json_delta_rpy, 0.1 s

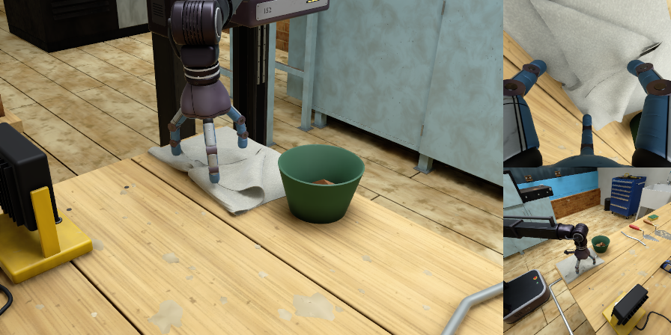R 612 -643 891, 0 8 -100, 90 43 4, 126, tips 0 -71 147, 61 35 147, -61 35 147. Camera 1331 -1199 1369, -64 59 -49, 67 74 1

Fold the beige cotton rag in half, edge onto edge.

{"arm": {"position": {"x": -0.1, "y": 0.0, "z": -6.2}}}
